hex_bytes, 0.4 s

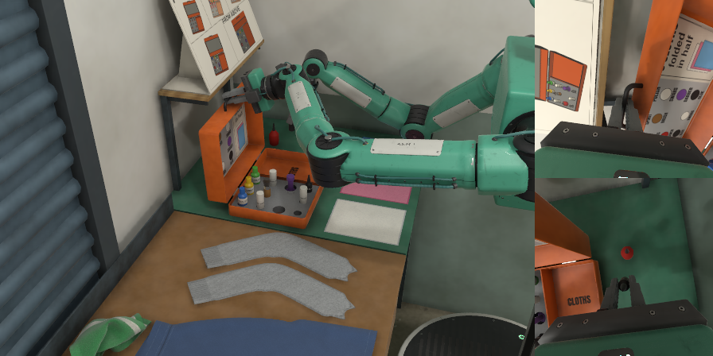R 53 883 1670, -34 93 11, 31 0 95, 19. L -130 712 1477, -89 34 30, 32 94 -13, 8. Base. Camera 999, -2 55 83, 100 3 0

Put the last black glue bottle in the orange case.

800800800800800800DE18027D29468387FF808F38800800800
